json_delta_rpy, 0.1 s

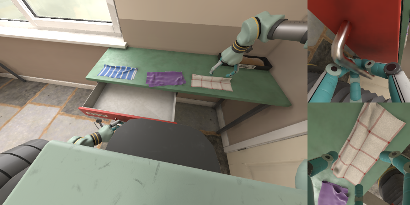R 639 -280 850, 21 -1 -98, -98 0 -21, 84, tips 0 -49 147, 43 25 147, -43 25 147. L 287 223 653, 69 -54 -48, 57 0 82, 0, tips 0 11 145, 5 3 144, 3 -7 144. Base. Head 10 56. Camera 95 13 1243, 55 10 -83, 17 -98 0

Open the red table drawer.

{"left": {"grip": 0.25}}
